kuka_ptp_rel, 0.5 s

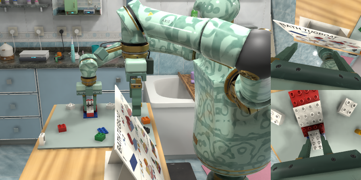R joints 102 40 -107 77 -111 91 -85, 571 -283 45, 1 -1 -100, -100 -8 -1, 31. L joints 158 54 -127 108 164 -117 84, 403 296 314, -1 0 -100, 0 -100 0, 110. Torso joints 313. Base. Camera 452 1025 619, -6 -93 -35, -100 7 0

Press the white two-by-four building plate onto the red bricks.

R: PTP_REL {A1 1.45, A2 0.51, A3 -0.02, A4 1.11, A5 0.08, A6 1.27, A7 -0.17}
R: GRIP(41.8)
L: PTP_REL {A1 0.42, A2 0.37, A3 -0.09, A4 0.44, A5 0.09, A6 -0.14, A7 0.21}
SET_base({forward -0.1, left 0.0, turn_left 0.05})
